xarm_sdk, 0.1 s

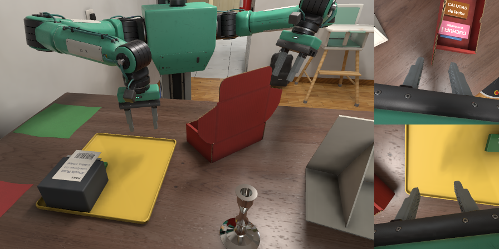R 639 -236 114, -1 0 -100, -8 -100 0, 59. L 640 205 226, 13 -39 -91, -95 -32 0, 44. Base. Camera 1264 -242 504, -82 18 -54, 23 97 -2
right.set_servo_cartesian([638.8, -235.6, 114.4, -179.9, 0.4, -4.4])
right.set_gripper_position(459)
left.set_servo_cartesian([640.1, 205.1, 226.1, 179.8, -24.0, -71.3])
left.set_gripper_position(341)
base.move(0.0, 0.0, 0.0)

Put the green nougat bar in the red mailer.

right.set_servo_cartesian([643.2, -289.1, 114.1, -180.0, 0.4, -8.3])
left.set_servo_cartesian([640.0, 205.3, 225.8, 179.8, -24.0, -71.3])
base.move(-0.1, -0.1, 0.0)
